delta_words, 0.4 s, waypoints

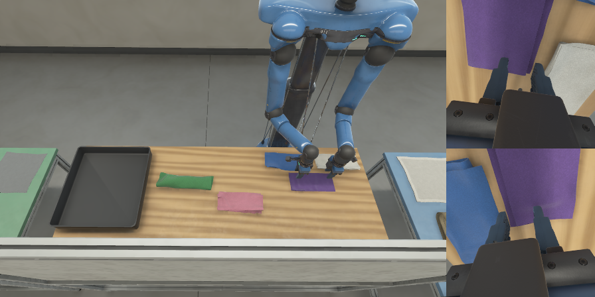R 435 1226 620, 0 100 0, -1 0 -100, 36. L 607 1226 620, -1 100 0, 1 0 100, 35. Base. Camera 1278, 1 84 54, 100 -1 0

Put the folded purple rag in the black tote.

R left 2 down 34 near 10 open 4 L right 2 down 35 near 11 tipaway 0 open 5 B500500500
